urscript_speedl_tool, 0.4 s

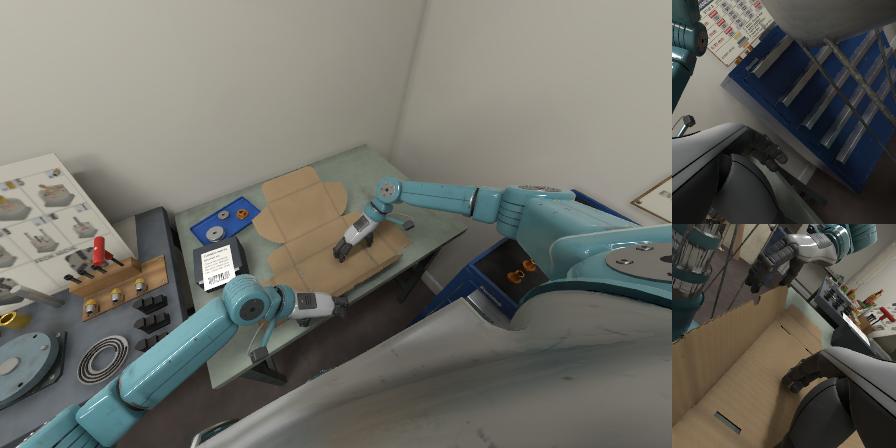R 59 599 362, -2 100 0, -88 -2 -48, 90, tips 15 -6 124, 21 99 125, 4 99 125. L -29 573 157, 13 99 3, -96 14 -23, 79, tips 15 0 124, 21 -94 125, 4 -94 125. Base. Head -26 52. Camera 615, 0 79 62, 100 0 0

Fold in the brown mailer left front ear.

speedl(in_tool([0.000, 0.000, 0.000, 0.00, 0.00, 0.00]), a=5) # right
rq_move(14) # right
set_thumb([0.000, 0.000, 0.000]) # right
set_index([0.000, 0.000, 0.000]) # right
set_middle([0.000, 0.000, 0.000]) # right
speedl(in_tool([-0.100, -0.002, -0.032, 0.00, 0.12, 0.78]), a=5) # left
rq_move(44) # left
set_thumb([0.000, 0.000, 0.000]) # left
set_index([0.000, 0.000, 0.000]) # left
set_middle([0.000, 0.000, 0.000]) # left
set_base([0.000, 0.000, 0.000])
set_head([0.00, 0.00])
